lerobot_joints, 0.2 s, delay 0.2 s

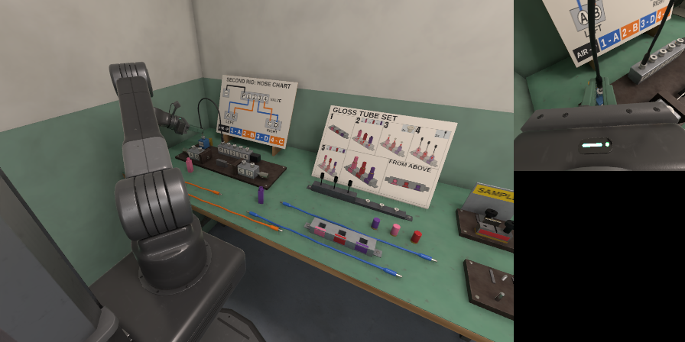R joints -54 76 50 -68 71 122, 658 452 110, 74 -47 -48, -54 -84 -1, 10. Torso joints 489. Base. Camera -140 -344 562, 72 43 -54, 50 -87 -2
{"j1.pos": -54.1, "j2.pos": 76.0, "j3.pos": 50.0, "j4.pos": -67.8, "j5.pos": 70.9, "j6.pos": 121.9, "grip.pos": 9, "t1.pos": 489.4, "forward.pos": 0.0, "left.pos": 0.0, "turn_left.pos": 0.0}

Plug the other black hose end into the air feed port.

{"j1.pos": -54.0, "j2.pos": 77.2, "j3.pos": 49.3, "j4.pos": -67.6, "j5.pos": 70.7, "j6.pos": 121.8, "grip.pos": 0, "t1.pos": 489.4, "forward.pos": 0.0, "left.pos": 0.0, "turn_left.pos": 0.0}
